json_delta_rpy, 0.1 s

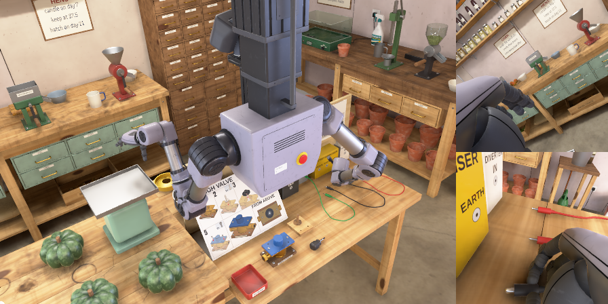R 226 -613 777, 40 6 -92, -12 -99 -11, 0, tips 14 35 107, 22 55 109, 5 43 69, -11 41 60, -27 37 55. L 518 314 1221, 35 7 -93, -91 -22 -36, 96, tips 15 12 123, 26 -105 124, 5 -106 125, -16 -106 122, -40 -102 103. Base. Camera -861 670 2066, 72 -42 -55, -54 -84 -8

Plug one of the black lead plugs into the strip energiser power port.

{"right": {"position": {"x": -0.6, "y": -0.2, "z": 6.3}, "rotation": {"roll": -0.2, "pitch": 0.3, "yaw": -0.5}, "thumb": {"thumb_x": 1.0, "thumb_y": 2.9, "thumb_z": -1.8}, "index": {"index_x": 0.0, "index_y": -2.9, "index_z": -2.2}, "middle": {"middle_x": 0.0, "middle_y": 0.0, "middle_z": -0.9}}}
